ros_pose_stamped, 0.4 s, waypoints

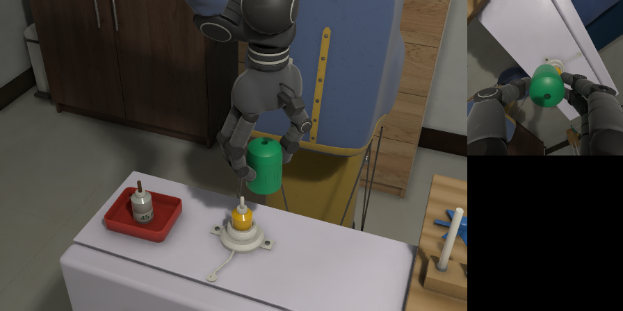R 672 78 1099, -1 0 -100, 73 -68 -1, 50, tips 0 -36 176, 15 37 178, -15 36 178. Camera 1391 299 1671, -75 -29 -60, -36 93 0
pose: {position: {x: 0.6716, y: 0.0780, z: 1.0993}, orientation: {x: -0.917, y: -0.399, z: 0.003, w: 0.003}}
gripper: {position: 0.0498}
thumb: {thumb_x: 0.0000, thumb_y: -0.0357, thumb_z: 0.1764}
index: {index_x: 0.0152, index_y: 0.0368, index_z: 0.1780}
middle: {middle_x: -0.0152, middle_y: 0.0363, middle_z: 0.1780}

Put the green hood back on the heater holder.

pose: {position: {x: 0.6864, y: 0.0456, z: 1.0794}, orientation: {x: -0.904, y: -0.427, z: 0.004, w: -0.001}}
gripper: {position: 0.0352}
thumb: {thumb_x: 0.0000, thumb_y: -0.0127, thumb_z: 0.1697}
index: {index_x: 0.0152, index_y: 0.0181, index_z: 0.1732}
middle: {middle_x: -0.0152, middle_y: 0.0176, middle_z: 0.1739}
